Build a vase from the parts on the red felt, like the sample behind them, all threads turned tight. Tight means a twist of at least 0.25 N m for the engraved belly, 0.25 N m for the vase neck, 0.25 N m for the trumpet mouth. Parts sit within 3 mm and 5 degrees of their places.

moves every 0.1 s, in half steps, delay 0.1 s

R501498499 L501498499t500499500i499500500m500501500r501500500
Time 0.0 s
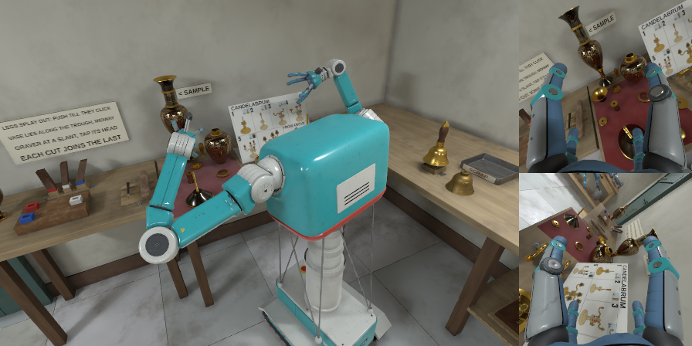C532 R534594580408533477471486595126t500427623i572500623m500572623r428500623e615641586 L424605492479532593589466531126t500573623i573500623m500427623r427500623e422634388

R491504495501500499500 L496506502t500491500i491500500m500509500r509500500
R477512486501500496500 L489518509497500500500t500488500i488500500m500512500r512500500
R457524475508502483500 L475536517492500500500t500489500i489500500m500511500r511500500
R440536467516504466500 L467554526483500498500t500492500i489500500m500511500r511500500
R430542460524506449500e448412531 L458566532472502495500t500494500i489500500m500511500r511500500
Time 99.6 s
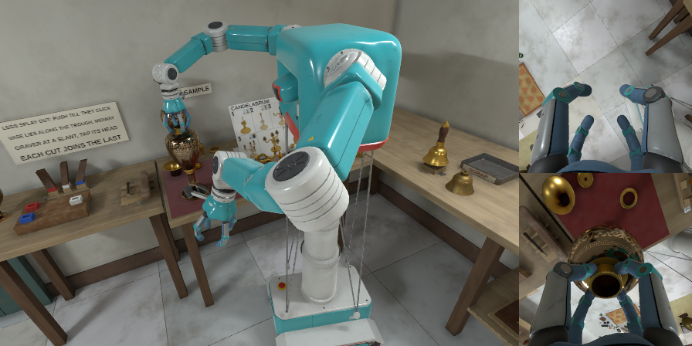C532 R413604515500600500550500413037t500475621i525500621m500525621r475500621e457530569 L457630391466594496448485584056t500535623i534500623m500466623r466500623e511558334

R501508499500594500500
R501508499500596500500
R501508499500596500500
R501508499500596500500
R501508499500596500500
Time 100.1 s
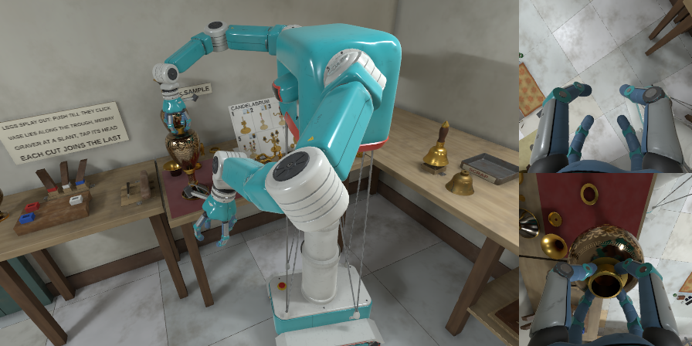C532 R413605515500600500465500406037t500475621i525500621m500525621r475500621e457530569 L457630391466594496448485584056t500535623i534500623m500466623r466500623e511558334

R501508499499596499500
R501506499499592499500
R501506499500576500500
R500508497500564500500
R501508499500558500500
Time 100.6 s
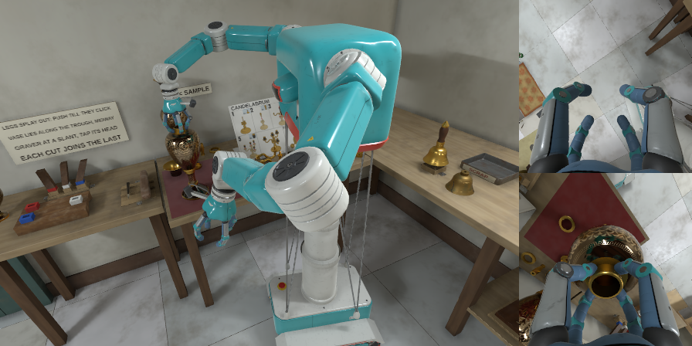C532 R413605515500600500407500462037t500475621i525500621m500525621r475500621e457530569 L457630391466594496448485584056t500535623i534500623m500466623r466500623e511558334

R501506499499556501500
R500506497500556500500
R500508497500558500500
R501506499499558501500
R500506500499558501500
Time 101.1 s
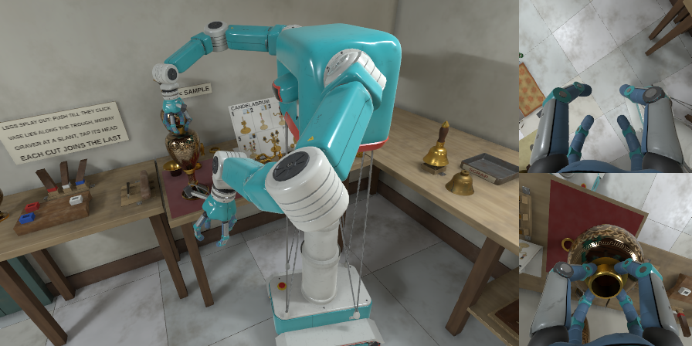C532 R413605515500600501401500514037t500476621i525500621m500525621r475500621e456530568 L457630391466594496448485584056t500535623i534500623m500466623r466500623e511558334

R500506500499556499500
R500508500500556500500
R501508499500558500500
R500506500500558500500
R500508500499556501500
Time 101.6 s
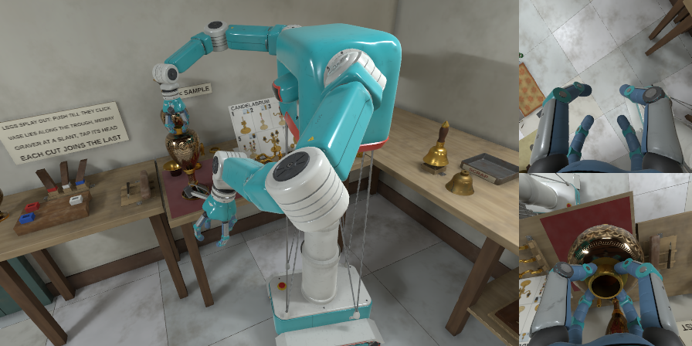C532 R413605515500600500422500562037t500476621i525500621m500526621r475500621e456530568 L457630391466594496448485584056t500535623i534500623m500466623r466500623e511558334

R500508500499556501500
R500508500500556500500
R500508500500558500500
R500508500500558500500
R500508500499550501500
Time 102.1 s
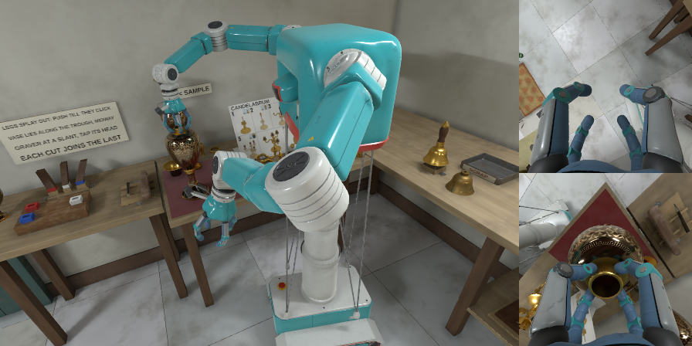C532 R413605515500600500463500593037t500476621i525500621m500526621r475500621e456530568 L457630391466594496448485584056t500535623i534500623m500466623r466500623e511558334

R500508500500530500500t500529482i459499470m501459470r540499471
R500508500500510500500
hold
Ri459499470m501459471r540499471
R500498500i459499470m501459471r540499471
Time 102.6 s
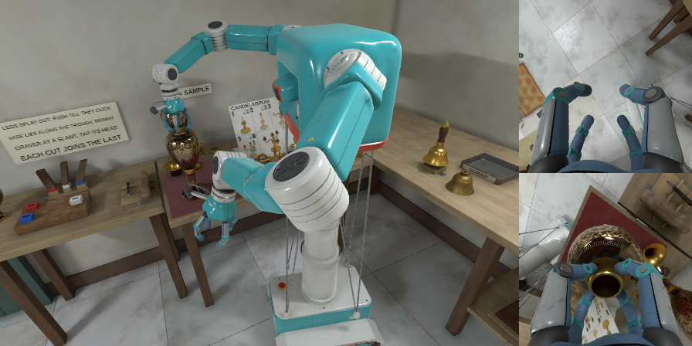C532 R413605515500600500485500599037t500476621i525500621m500526621r475500621e456530568 L457630391466594496448485584056t500535623i534500623m500466623r466500623e511558334

Ri459499470m501459471r540499471
Ri459499470m501459470r540499471
Ri459499470m501459470r540499471
R501498501500500500500i459499470m501459471r540499471
Ri459499470m501459471r540499471
Ri459499469m501459470r540499471
Ri459499470m501459471r540499471
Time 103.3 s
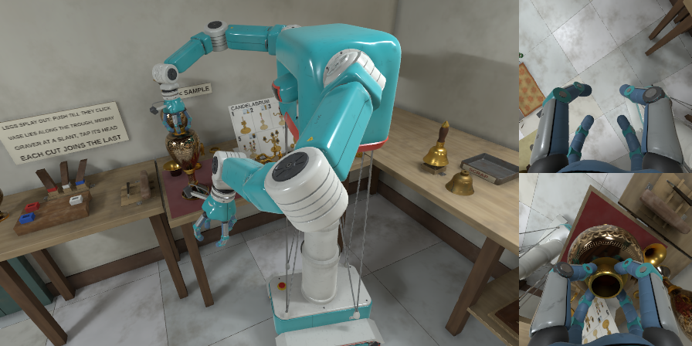C532 R413605515500600500485500599037t500476621i525500621m500525621r475500621e457530568 L457630391466594496448485584056t500535623i534500623m500466623r466500623e511558334

Rt500526485i463499475m501463476r536499476
R500502500500498500500t500511495i482499493m501482493r517499493
R500506500500494500500t500499500i500500501m500500501r500500501
R501506499499490501500t500498500i502500500m500502500r499500500
R501508499500484500500t500498500i503500500m500503500r498500500
R500506500500466500500t500498500r498500500
R500504500500444500500i502500500
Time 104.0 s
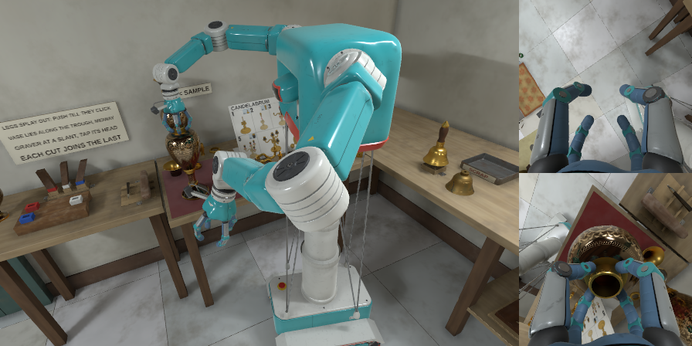C532 R413605515500600500478500598041t500473622i527500622m500528622r473500621e457530568 L457630391466594496448485584056t500535623i534500623m500466623r466500623e511558334

R501502501500418500500t500498500m500502500r498500500
R501502501500396500500m500502501r498500501
R500500500500386500500i502500500r498500501e499504499
R500498500501384499500r498500501
R500496500500382500500i501500500m500502501
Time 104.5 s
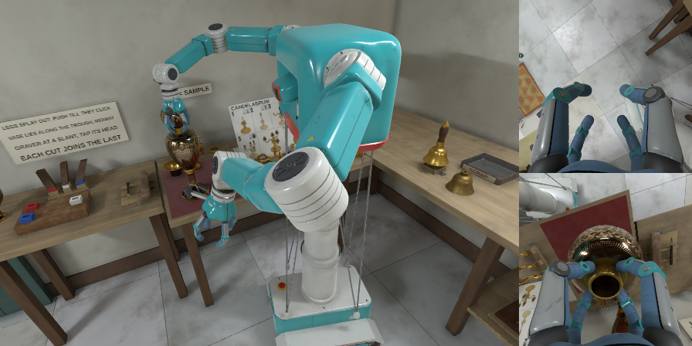C532 R413605515500600500416500555044t500471621i529500621m500529622r472500621e457531569 L457630391466594496448485584056t500535623i534500623m500466623r466500623e511558334

R503496500500384500500t500501500
R503496500500382500500i499500500e500500500
R503496500500382500500r501500500
R501496499500384500500
R501496501501386501500m500499500
